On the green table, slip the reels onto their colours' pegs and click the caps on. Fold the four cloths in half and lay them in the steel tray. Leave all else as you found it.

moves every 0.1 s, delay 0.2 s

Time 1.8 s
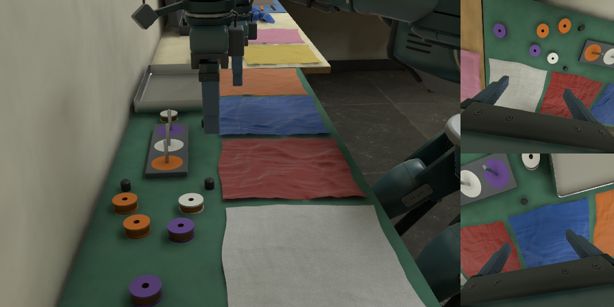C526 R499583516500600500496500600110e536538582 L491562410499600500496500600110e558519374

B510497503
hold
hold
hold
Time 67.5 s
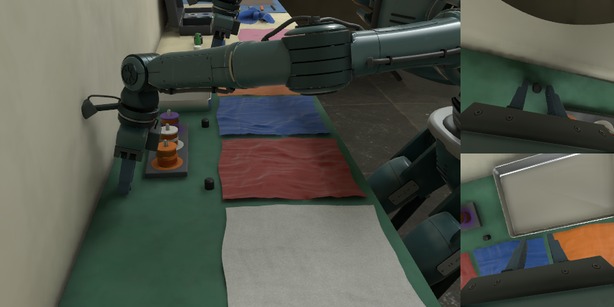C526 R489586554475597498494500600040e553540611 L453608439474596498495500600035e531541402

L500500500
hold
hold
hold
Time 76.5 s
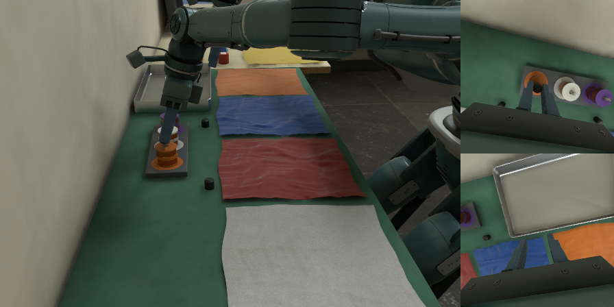C526 R489586554475597498494500600040e553540611 L470594458471596498495501600017e532529401

L499502500
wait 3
L499501499
L499502499
hold
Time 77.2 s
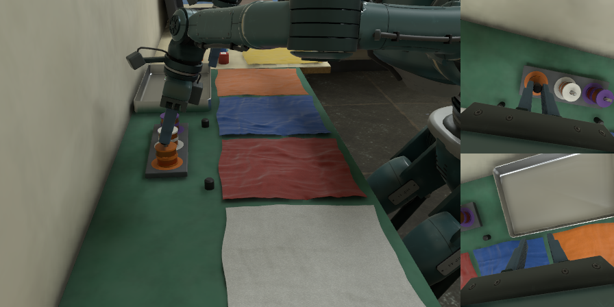C526 R490586554475597498494500600040e553540611 L470594458471596498495501600017e532530401

hold
hold
L499501500
L499502500
hold
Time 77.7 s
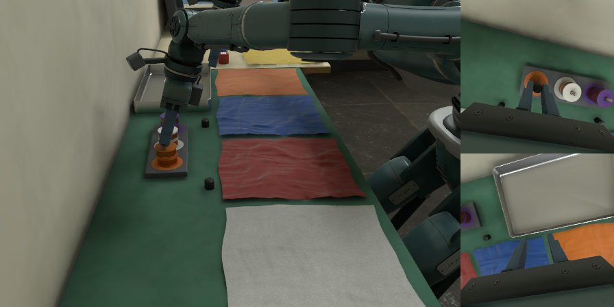C526 R490586554475597498494500600040e553540611 L470595458471596498495501600017e532530401

hold
L499501499500500500510
L499501499500500500509
hold
hold
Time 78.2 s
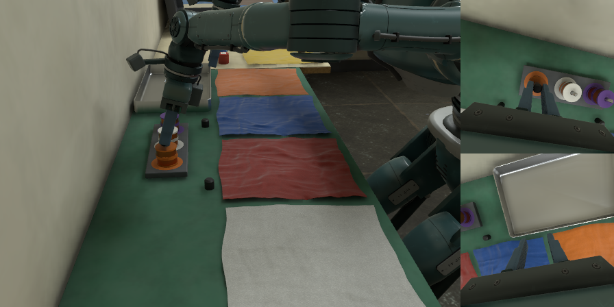C526 R489586554475597498494500600040e553540611 L470595458471596497495501600026e532530401

hold
hold
L500496500500500498500
L501492501500500495500
L501490501501500492500
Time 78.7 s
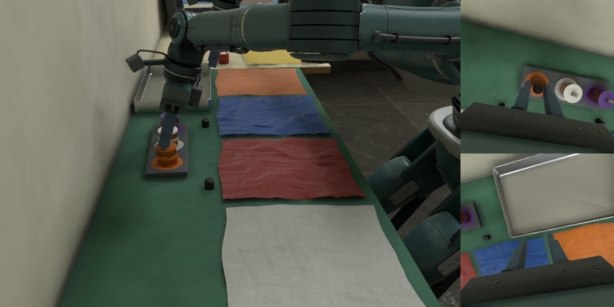C526 R489586554475597498494500600040e553540611 L470594458473596497495501600026e532530402

L501490501501500489500
L500492500501500487500
L500495500501500487474
L501499500501500488500
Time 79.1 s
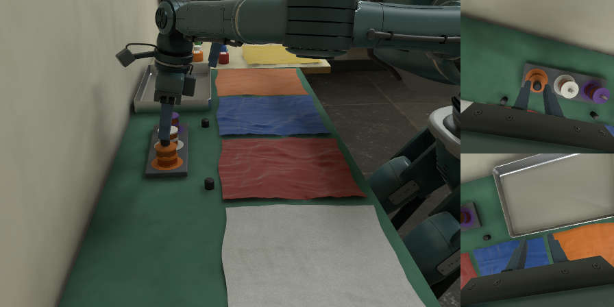C526 R489586554475597498494500600040e553540611 L470590458486599499495501600026e530529406

L501500501501500491500
L501501501500500495500
hold
hold
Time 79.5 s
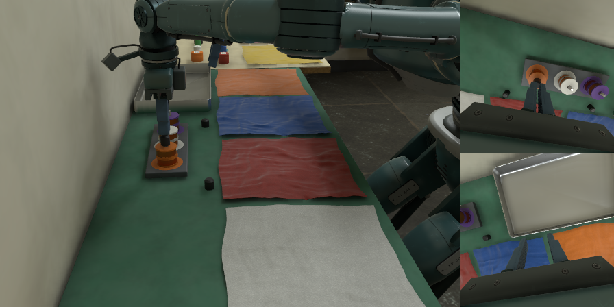C526 R489586554475597498494500600040e553540611 L470590458499600500495500600000e528531411

L500500499500500500500
hold
hold
hold
L499502500
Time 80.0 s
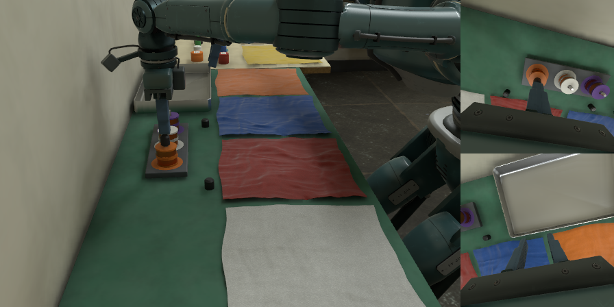C526 R489586554475597498494500600040e553540611 L470590458500600500495500600000e528531411

L499505500
L500506501
L500505501
L500505500
L500507500
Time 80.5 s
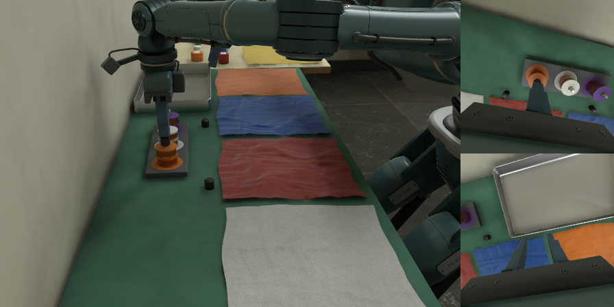C526 R490586554475597498494500600040e553540611 L470592458500600500495500600000e528532411

L500509500
L500511500
L500513500500500499500
L500515500
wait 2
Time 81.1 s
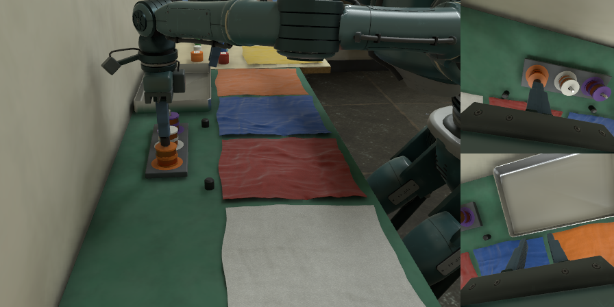C526 R490586554474597498494500600040e553539611 L470592458499600500495500600000e528532411

hold
L500515500
L500516500
L500517500
L500518500
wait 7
L500514500
L500511500
L500506500
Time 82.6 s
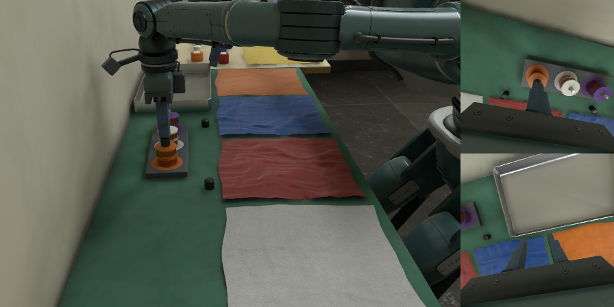C526 R490586554474597498494500600040e553540611 L470592458499600500495500600000e528532411

L500502500
L500499501
L499498501500500500528
L499497501
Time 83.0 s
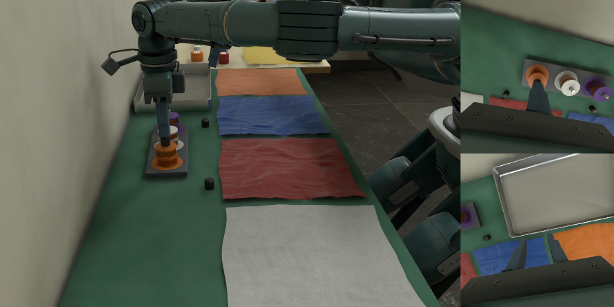C526 R489586554475597498494500600040e553540611 L470592458500600500495500600000e528532411

hold
hold
hold
hold
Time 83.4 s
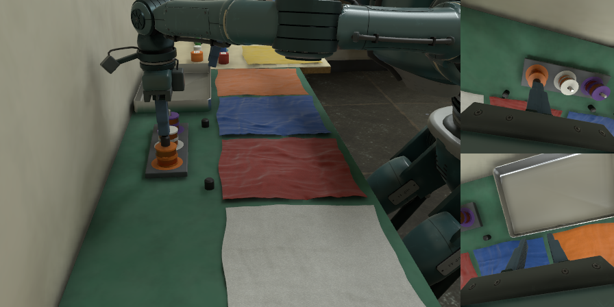C526 R489586554475597498494500600040e553539611 L470591458500600500495500600000e528532411

hold
hold
hold
hold
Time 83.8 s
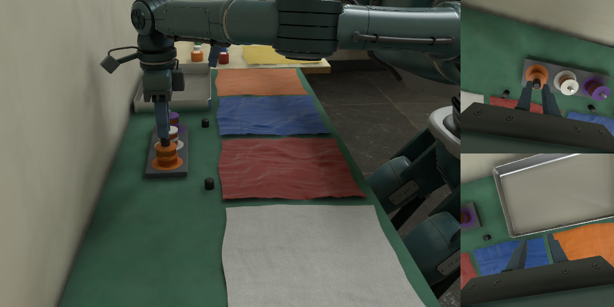C526 R489586554475597498494500600040e553540611 L470591458500600500495500600028e528532411

L500501499
L500503499
L500505500
L500507500
L500508500
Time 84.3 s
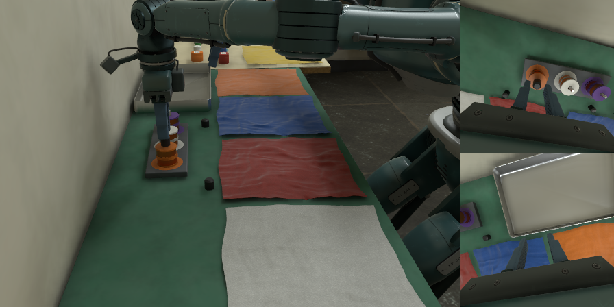C526 R489586554475597498494500600040e553540611 L470592458500600500495500600028e528532411

L501507500
L501505500
L500503500
hold
